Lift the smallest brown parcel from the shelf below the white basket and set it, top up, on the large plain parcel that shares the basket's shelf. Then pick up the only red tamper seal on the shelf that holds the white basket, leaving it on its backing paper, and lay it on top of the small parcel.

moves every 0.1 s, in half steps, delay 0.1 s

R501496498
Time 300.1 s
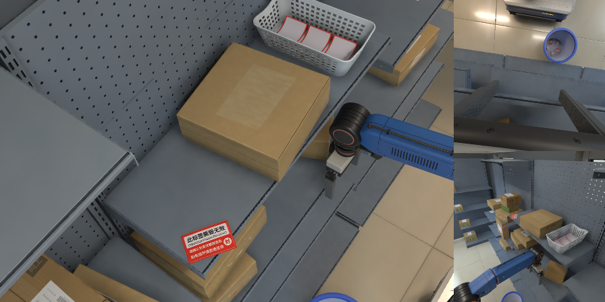C558 R547849436501600500439500421128

R501494496503496499500
R505492493508488496500
R507490487515478493500
R508488484521468488500
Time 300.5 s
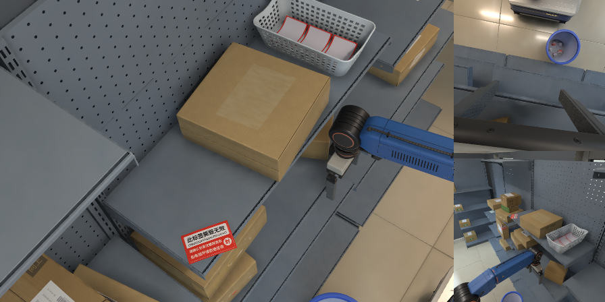C558 R548848435503600506446507416128

R509484480524462485500
R509482480527458484500
R507480479528458480500
R503478480528460476500
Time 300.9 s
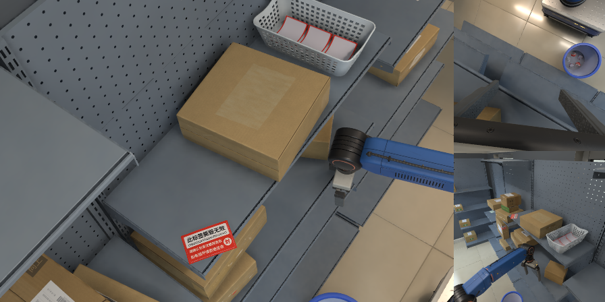C558 R550845430512595530480532407128

R499476485527462471500
R493476489526464469500
R487478495525466464500
R482478502524466462500
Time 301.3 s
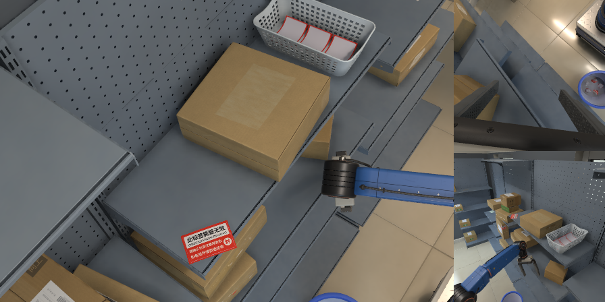C558 R548841429521584549510548413128

R478478507520468461500
R474478512518468460500
R471480517517468457500
R469482521517470457500
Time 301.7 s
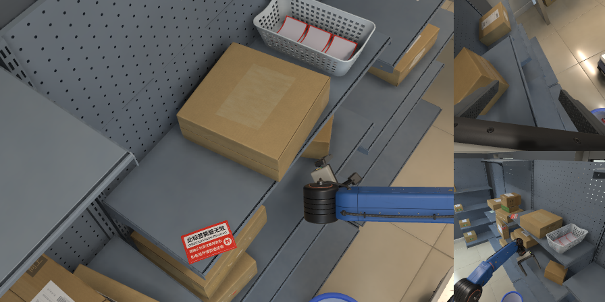C558 R541836432531566568550550429128

R464486523515470457500
R465486526515470457500
R464488530515470457500
R462488529516470455500
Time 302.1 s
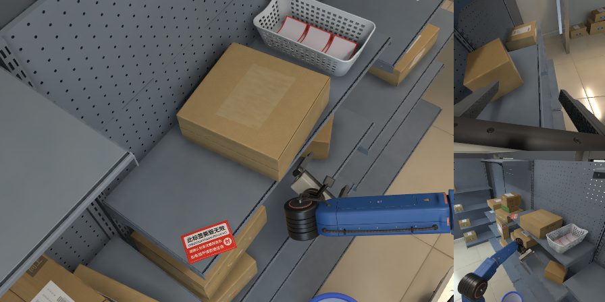C558 R534834437533550580575538446128

R462492529516472455500
R464494530518472455500
R467498528517472459500
R467500527517474464500
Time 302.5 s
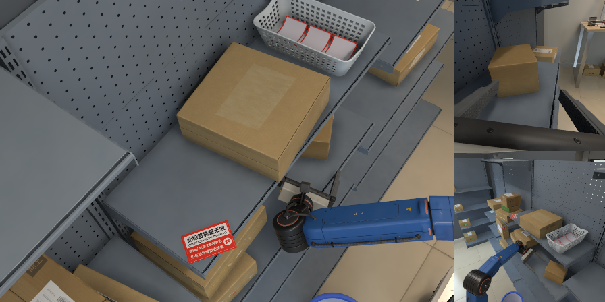C558 R526834444528530591593514466128

R473502522515480469500
R481504517510486478500
R490500509506490489500
hold
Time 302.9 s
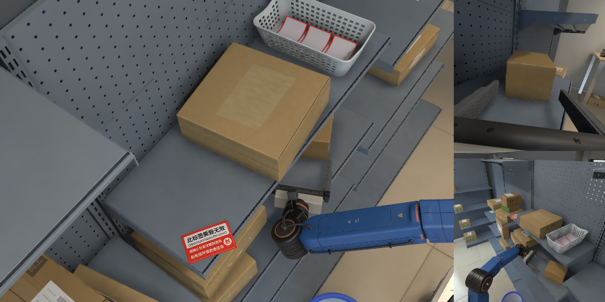C558 R521835447522518596598500478128

hold
R502496501500500500500
hold
R504496508
R509496522
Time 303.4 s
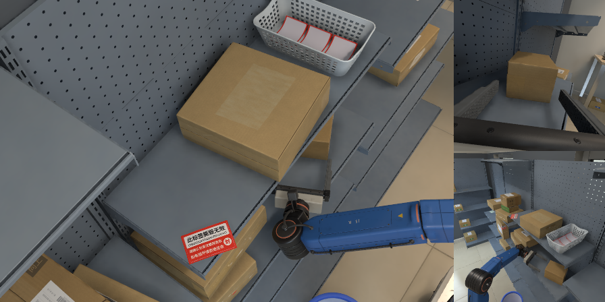C558 R522835448521518596598500479128

R513498536
R514498545
R514496551
R515496554
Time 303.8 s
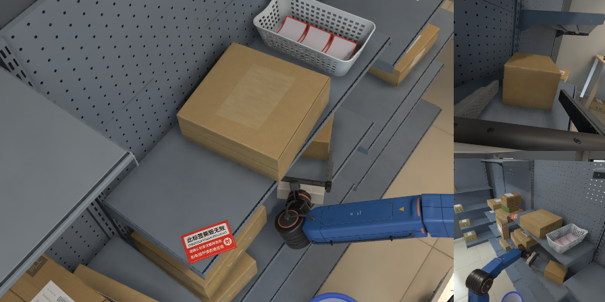C558 R524835458521518596598500478128

R516498557
R517500561
R516500563
R516498563
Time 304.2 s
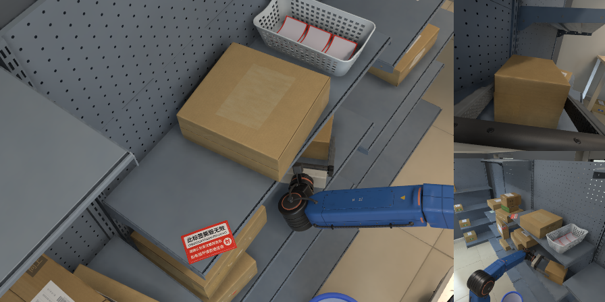C558 R527836471521518596598500478128

R513498553
R511498542
R508496524502500501500
R504496508
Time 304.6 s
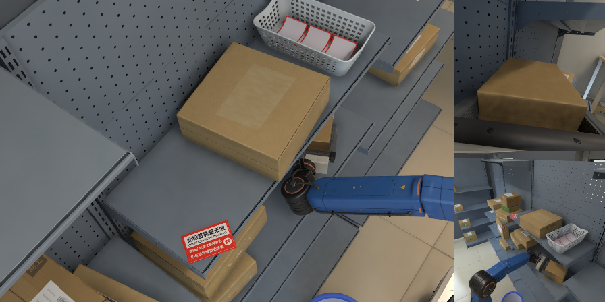C558 R529836481521518596598500478128

hold
R501496498500500500497
hold
hold
hold
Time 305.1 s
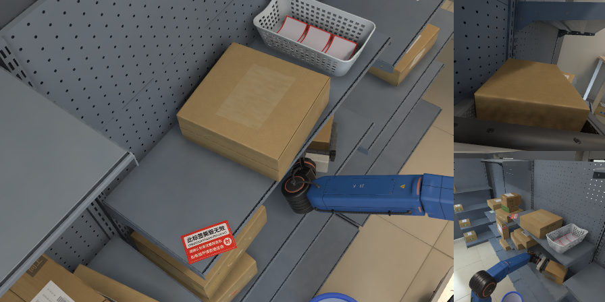C558 R529836481521517596598500478125

R501496498500500500497
hold
R503496499500500500497
hold
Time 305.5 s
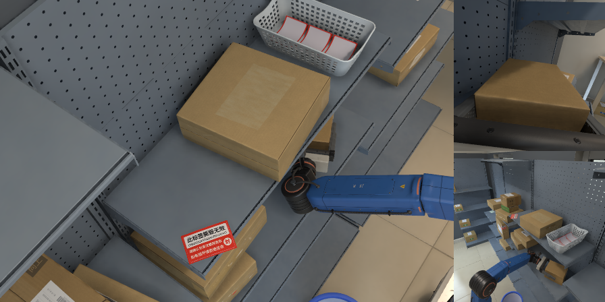C558 R529836481521517596598500478120

R503496499500500500497
hold
R501496498500500500497
R499486496
R498472489500500500497
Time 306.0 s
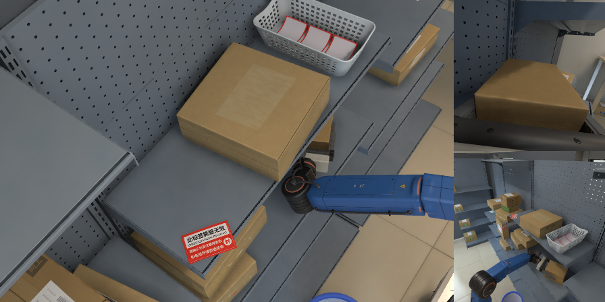C558 R529836481521518596598500478119

R499462485
R499460485
R500470489
R500484494
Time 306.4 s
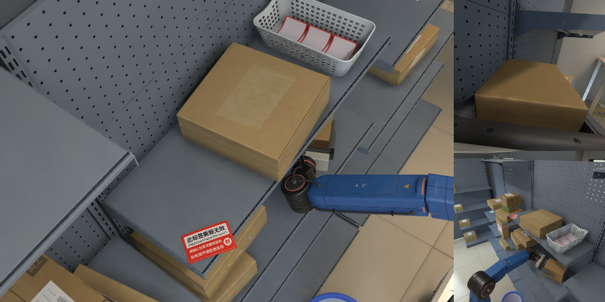C558 R529829478521518596598500478118

hold
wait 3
R501492498
hold
hold
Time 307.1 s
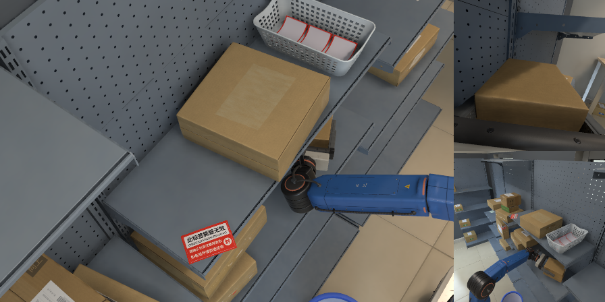C558 R529829478521518596598500478118

R504494495
R512484485502492501500
R523470472502482501500
R538452454500472500500
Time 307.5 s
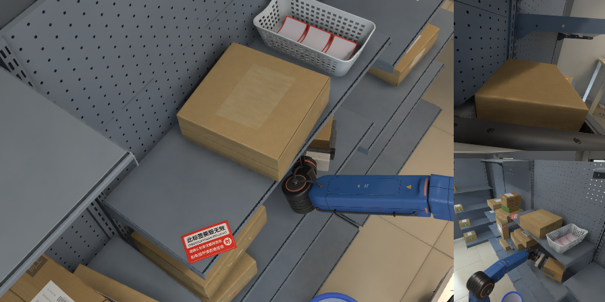C558 R531826475515517597599500484118

R547442438498462499500
R553432429500458500500
R554430426500456500500
R553428423500454500500
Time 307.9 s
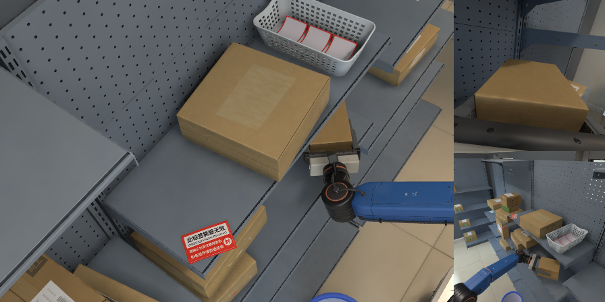C558 R541813461486517598599499514119

R554422419499454502500
R555416417497454501500
R555412417498456499500
R551408421500458500500
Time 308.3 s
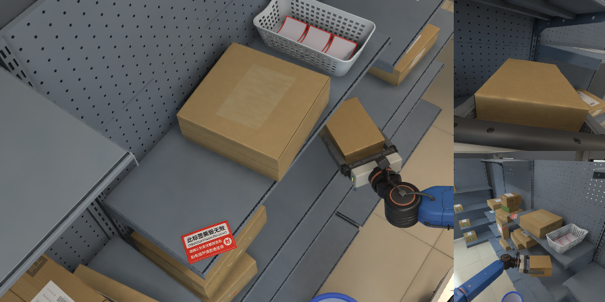C558 R552797444455517588589500546119

R546402423500460500500
R538394429500464500500
R527384435500468500500
R514378443500472500500
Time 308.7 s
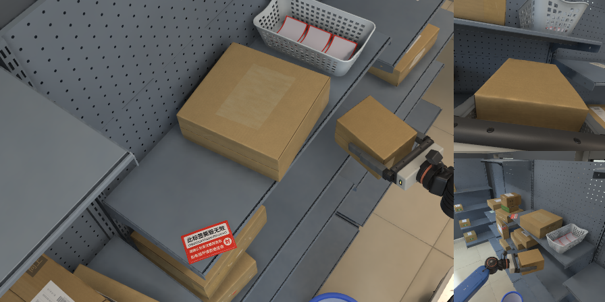C558 R560779431436518575576500565119

R500372451499476502500
R487372459501480503500
R480370465502482501500
R475370470502484501500
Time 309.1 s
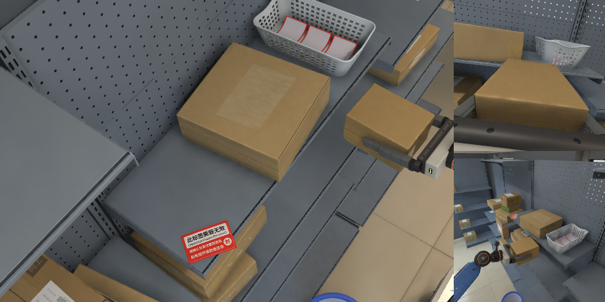C558 R559749421423518562563500578119

R467372473501486503500
R457376478501486503500
R447380483502488501500
R429392490502490501500
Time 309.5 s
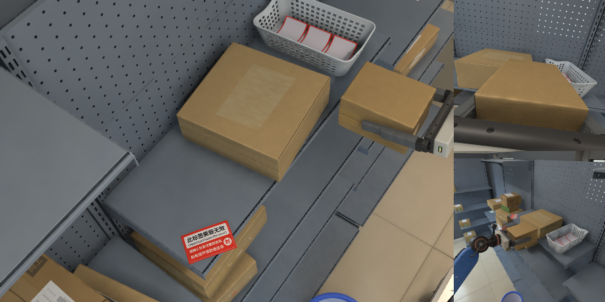C558 R550723416418519553554500584119

R414406497501490503500
R397430508
R386454517503496503500
R378480522
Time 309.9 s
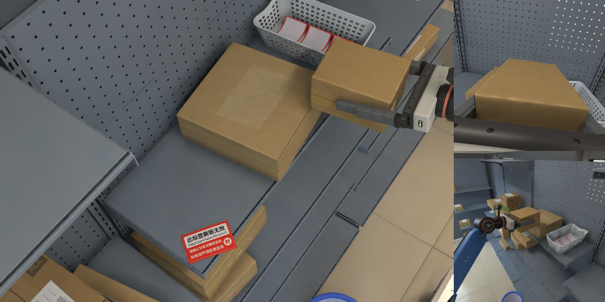C558 R528708418415519549550500587118

R378498527
R379508529
R383512531
R401520527
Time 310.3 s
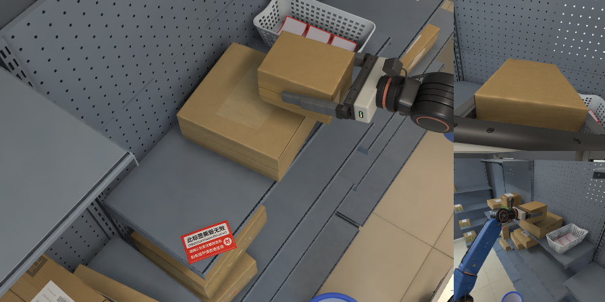C558 R502710425415518549549500587118

R428528519
R465528509
R491530501499500502510
R503518497
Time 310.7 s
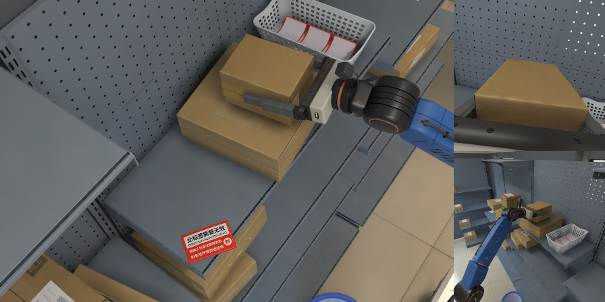C558 R492717428415518549550500587118

hold
hold
hold
hold
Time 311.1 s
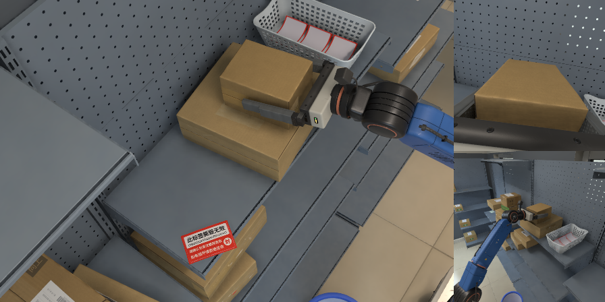C558 R492719428414518549550500587128

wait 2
R517494489
R538494477
R561490464
R575488455
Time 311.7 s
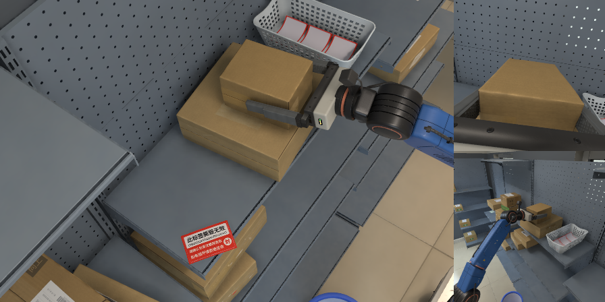C558 R497718425415517549550500587128

R591486445
R598488439497502501495
R589494429487506508500
R568502420474508514488
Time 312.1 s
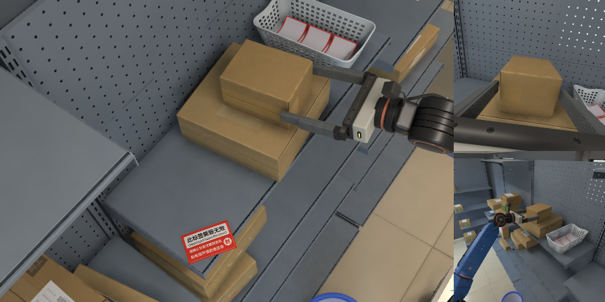C558 R516716413415516550551502586128

R543510413462510518500
R521518412456510523483
R497526408453506524500
R481528404453502524493
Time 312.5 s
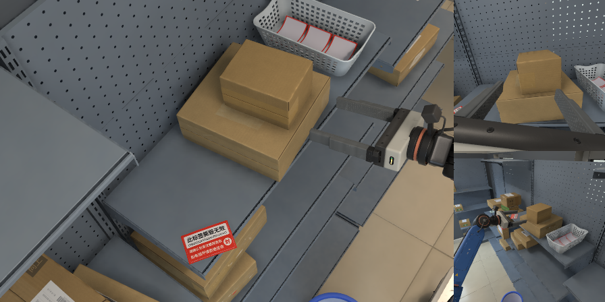C558 R524719395416517552554534577109

R466532403452498521500
R456534402452496521494
R451536404452494523500
R446538407452494523494
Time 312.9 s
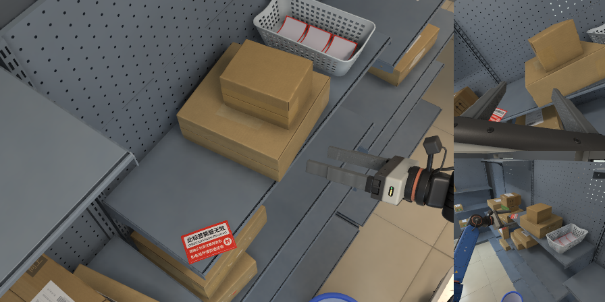C558 R517727375413519545545567559097

R440538413452494521500
R436536418452496521495
R433536425452498521500
R430536433453500519496
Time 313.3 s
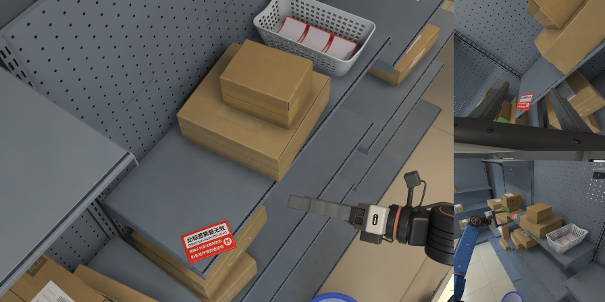C558 R503735357408518536530590531086

R431532444455500518500
R438530455460502516500
R454522469471502511500
R469512479480500508500
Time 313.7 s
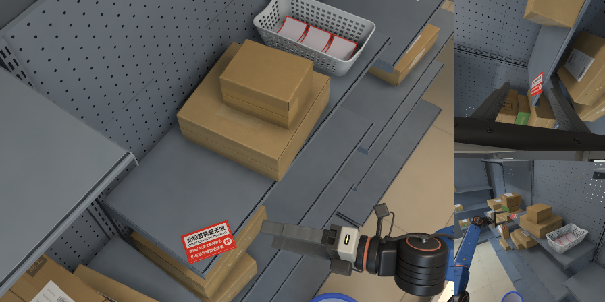C558 R489743346407517532519598501082

R485502488
R498498495497500501500
hold
hold
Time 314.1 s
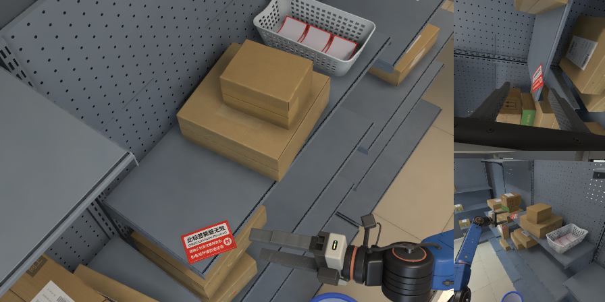C558 R486744344406517531516599495082

hold
hold
hold
R504496501
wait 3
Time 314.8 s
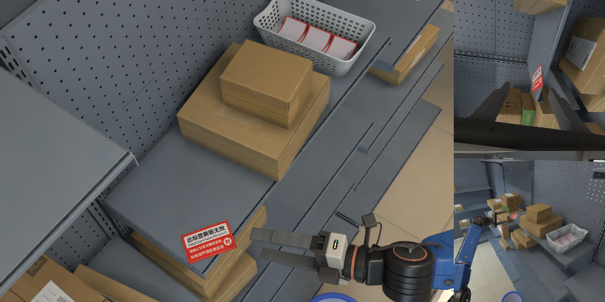C558 R486744344406517531516599495082

R494512500500500500483
R482526502500500500462
R470536506
R465538509500500500460
R462530510
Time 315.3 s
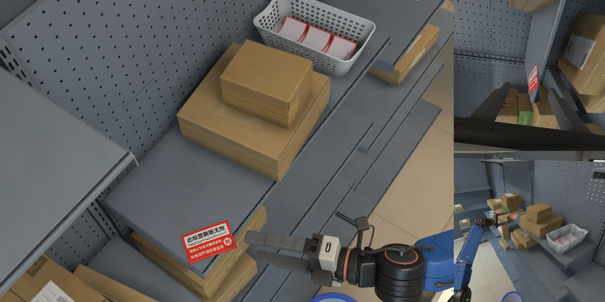C558 R481751345406517531516599495081

R463514508500498500469
R469504510
R476500508
R486498504
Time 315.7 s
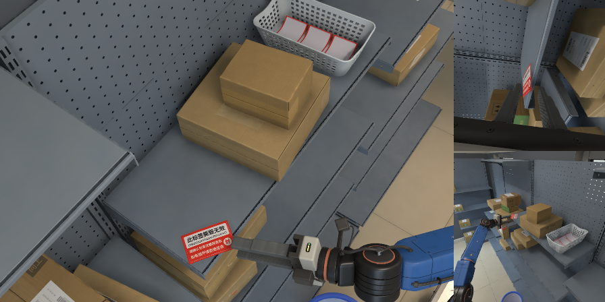C558 R473755348406518530517598495036

hold
hold
R504496499500500500464
hold
hold
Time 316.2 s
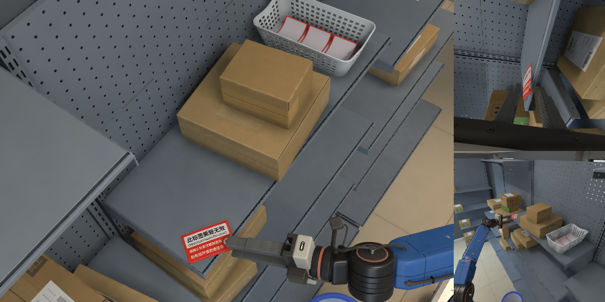C558 R472755348406518530517598495036

hold
hold
hold
R503492499
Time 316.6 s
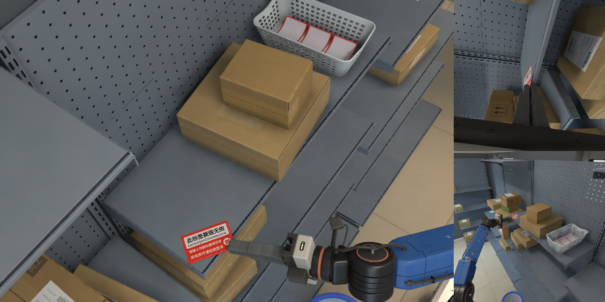C558 R472755348406518530517598495002

R505480498501500504500
R506464494503500510500
R511446493504500514500
R512436491505500517500
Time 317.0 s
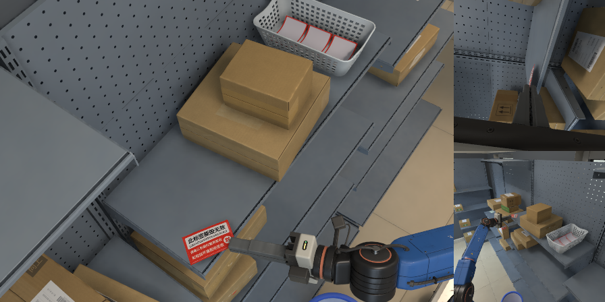C558 R473748347405512530511599496002

R512442491505500515500
R509458493505500510500
R506476496502500507500
hold
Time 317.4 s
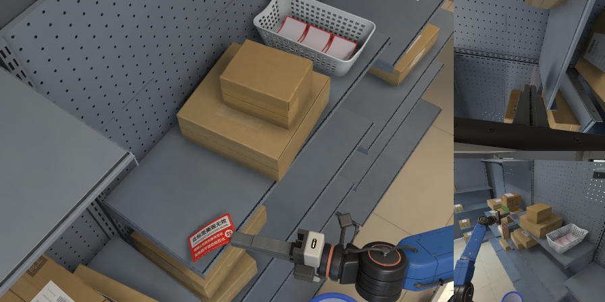C558 R475740346405504530504600499002

hold
R502496501
hold
hold
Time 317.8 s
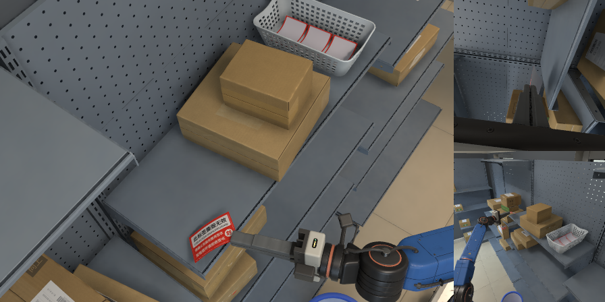C558 R474740346405503530503600499002

hold
hold
hold
hold
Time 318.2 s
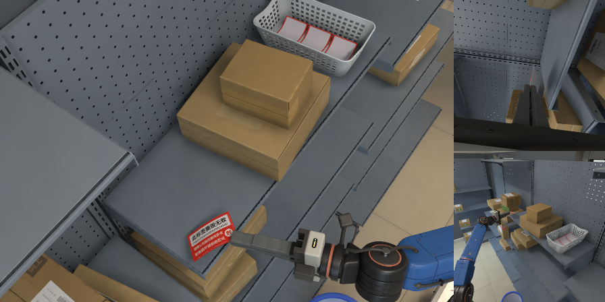C558 R474740346405503530503600499002

hold
hold
R508486513500504500500
R515474531502510501500
R521458550503516503500
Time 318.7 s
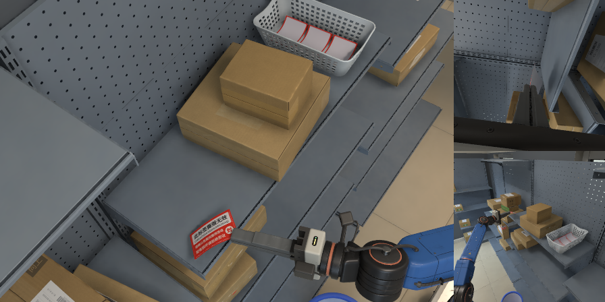C558 R476736351406503535503600499002

R526446564502520505500
R533438575502524505500
R536434583502526505500
R535432587502528505500
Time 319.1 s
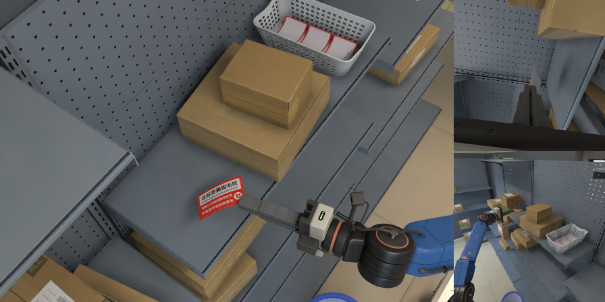C558 R482724367413500550500600501002

R538430585504528506500
R538432585504530506500
R538432585504530506500
R536432585504528506500
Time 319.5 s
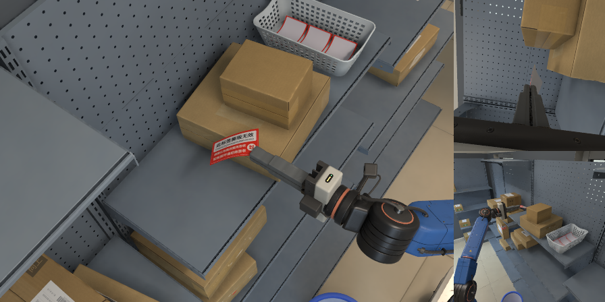C558 R490710386425496566497600503002

R538430585504526506500
R538434585504526506500
R538434585502526505500
R533438586503522503500
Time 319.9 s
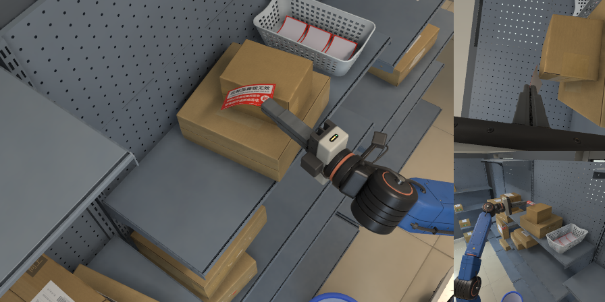C558 R497698403437493577496600505002

R531446581501516503500
R527470561496510499500
R522494533491506495500
R518510510490504492500
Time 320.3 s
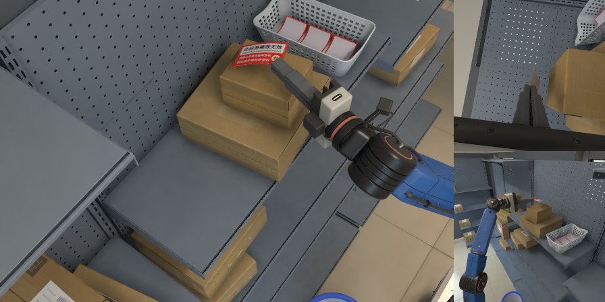C558 R502692416443498582498600502002

R510518495488502492500
R508518490490500492500
R507516492491500495500
R508506494
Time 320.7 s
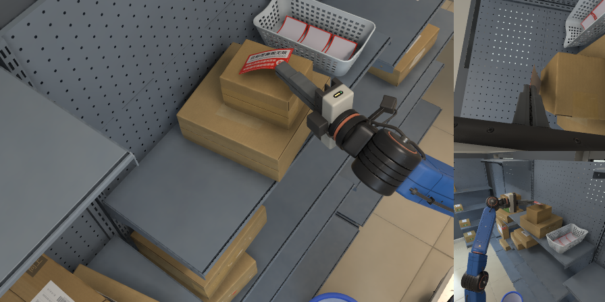C558 R503697415444506582503600495002

R503500497496500499500
hold
hold
hold
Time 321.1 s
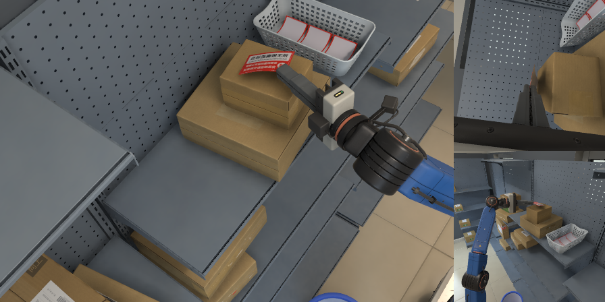C558 R503697415444507582504600494002

hold
R503496499502500501530
hold
R503496499500500500500
R503496499
hold
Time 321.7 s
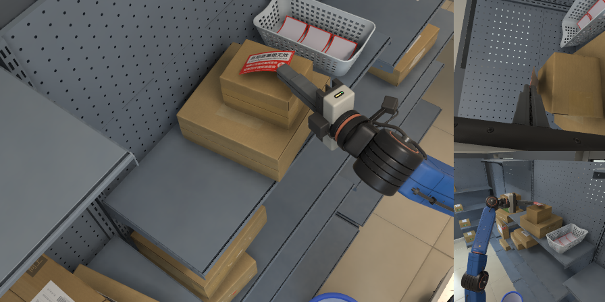C558 R503697415444507582504600494032

hold
R503496499495502507500
R503496499475504536500
R503496499453506568500
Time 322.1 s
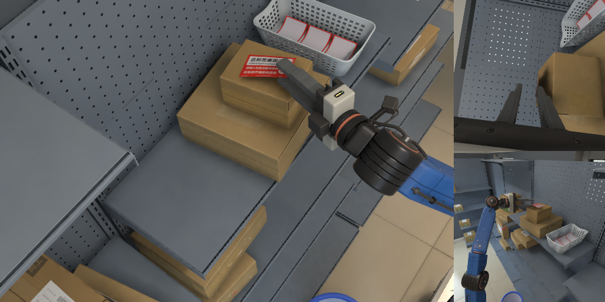C558 R503697415444507583499600490032

R504496499442506586500
R503496499441508589500
R503496499441508589500
R501498498439508589500
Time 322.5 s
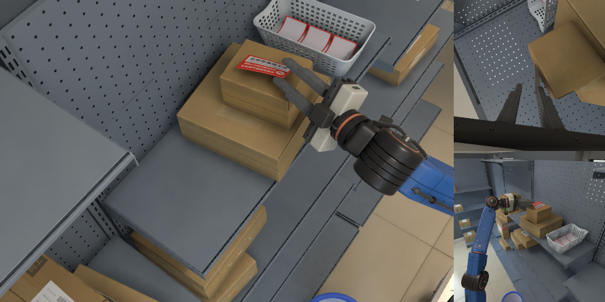C558 R504697415444507583442568455032

R504496499439508589500
R503496497443506582500
R507494492465504551500
R514492486489502519534
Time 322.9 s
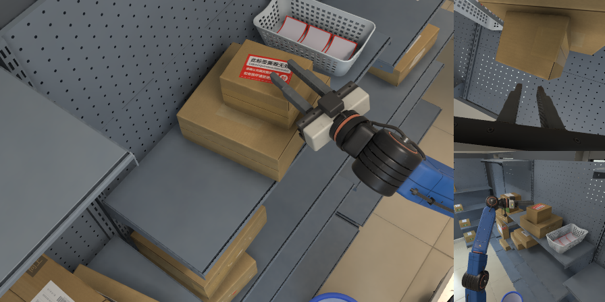C558 R504697414444507583417498444032

R522494474499500504500
R537494462500500500540
R551494446500500500540
R562496433500500500540
